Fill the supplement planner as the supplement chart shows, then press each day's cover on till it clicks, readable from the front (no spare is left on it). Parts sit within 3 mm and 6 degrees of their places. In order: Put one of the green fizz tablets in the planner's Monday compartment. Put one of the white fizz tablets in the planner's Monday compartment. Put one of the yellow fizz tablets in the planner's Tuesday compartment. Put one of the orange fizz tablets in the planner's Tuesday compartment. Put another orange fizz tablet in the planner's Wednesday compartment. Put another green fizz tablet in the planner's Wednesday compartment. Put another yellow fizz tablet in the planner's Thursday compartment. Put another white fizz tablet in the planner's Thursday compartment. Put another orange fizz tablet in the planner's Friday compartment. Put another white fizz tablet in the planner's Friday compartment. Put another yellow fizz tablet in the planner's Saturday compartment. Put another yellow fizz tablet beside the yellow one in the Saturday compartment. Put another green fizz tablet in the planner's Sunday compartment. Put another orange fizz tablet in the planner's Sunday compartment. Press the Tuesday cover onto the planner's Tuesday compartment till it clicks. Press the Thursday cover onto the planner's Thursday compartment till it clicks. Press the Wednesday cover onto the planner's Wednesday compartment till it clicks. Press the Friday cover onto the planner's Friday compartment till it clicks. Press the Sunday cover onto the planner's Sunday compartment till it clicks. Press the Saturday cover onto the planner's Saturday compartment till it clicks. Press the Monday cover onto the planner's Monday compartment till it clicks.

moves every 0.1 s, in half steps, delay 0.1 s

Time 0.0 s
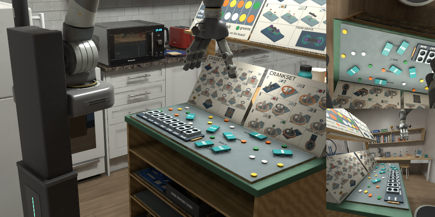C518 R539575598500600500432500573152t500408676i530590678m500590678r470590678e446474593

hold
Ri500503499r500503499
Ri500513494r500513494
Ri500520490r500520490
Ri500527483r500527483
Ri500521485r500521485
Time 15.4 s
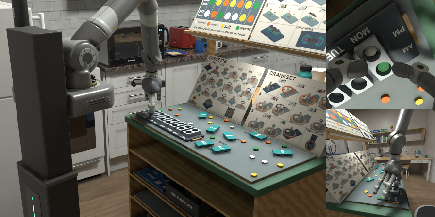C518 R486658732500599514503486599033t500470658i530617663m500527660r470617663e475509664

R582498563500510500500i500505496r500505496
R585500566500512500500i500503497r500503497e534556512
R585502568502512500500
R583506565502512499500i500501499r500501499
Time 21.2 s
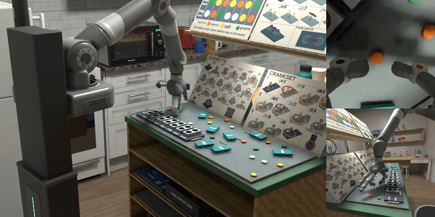C518 R516663737502599514519486597029t500473658i530625657m500524660r470625657e489524663

R500518500t500503500m500495500
R500508498t500503500m500495500
Rt500504500m500495500
Rt500504500m500495500
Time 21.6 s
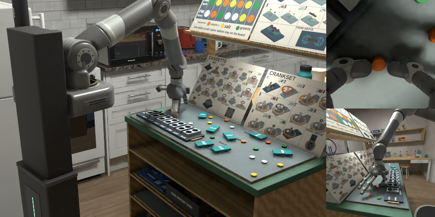C518 R515667737502599514519486597020t500476658i530625657m500519660r470625657e489527664

Rt500504500m500495500
Rt500500499m500499499
Rt500501498i500498502m500496498r500498502
R500498500t500502498i500494505m500495497r500494505
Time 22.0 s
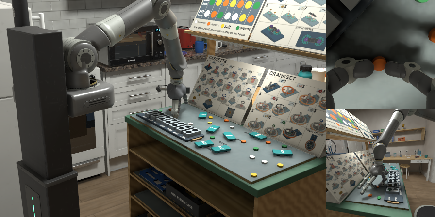C518 R516667736503599514519486597014t500478659i530625657m500516661r470625657e489526664

R498484500i500493506r500493506
R491468494t500504498i500492506m500494497r500492506
R474460481i500492506r500492506
R455460466i500492506r500492506
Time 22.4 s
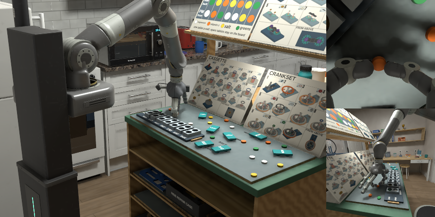C518 R515664736503599514519486597014t500478658i530618663m500515660r470618663e489523663

R438474456i500492505r500492505
R428492448i500492505r500492505
R424500447i500492505r500492505
R428500448i500493504r500493504
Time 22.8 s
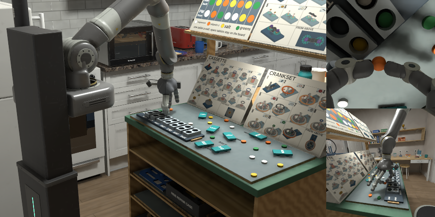C518 R502658727503599514519485597014t500478658i530608669m500515660r470608669e482511660

R446500460
R465502475
R484508488
R497512497
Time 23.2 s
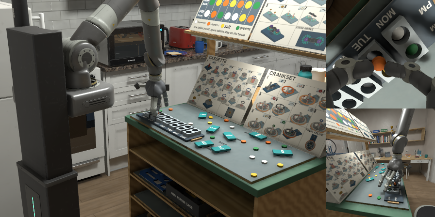C518 R490658718503599514519485597014t500478658i530601673m500515660r470601673e475505660

R500508500
hold
hold
Rt500502500m500497499
R500498500t500501500m500499500
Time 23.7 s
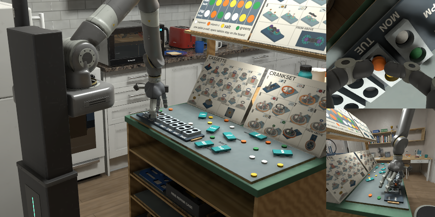C518 R489660717503599514519486597014t500478658i530601673m500515660r470601673e475506661

Rt500498500m500502500
R500496500t500497500m500503500
R501494502t500494500i500503498m500507500r500503498
R505490512t500492500i500513492m500511500r500513492
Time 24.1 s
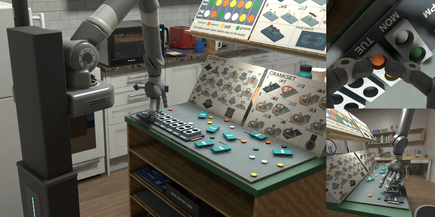C518 R489659718502599514519486597016t500477658i530601673m500516660r470601673e475505660

R517490539t500494500i500518489r500518489
R532494571t500497500i500517489r500517489
R547498598i500510492r500510492
R553500613i500505496r500505496
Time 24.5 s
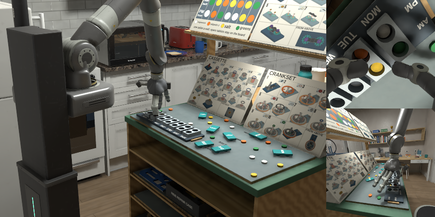C518 R493658726502599514519486597033t500470658i530619662m500527660r470619662e477508662

R554506616i500504496r500504496e523576542
R552510609e518582543
R542518584i500505496r500505496
R526522556
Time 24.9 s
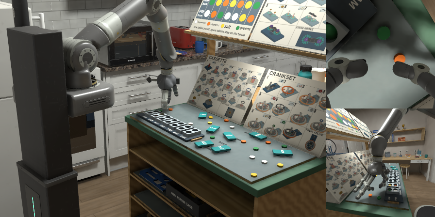C518 R505659751502599513519487597034t500470658i530621660m500527660r470621660e482525671

R512514526i500503497r500503497
hold
hold
R500498500
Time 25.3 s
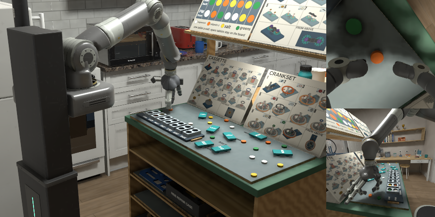C518 R508662759502599513519487597034t500470658i530624657m500527660r470624657e482533675

R500502500t500505500m500495500
R500514500
R500526498t500505500m500494500
R500526500t500503500m500494500
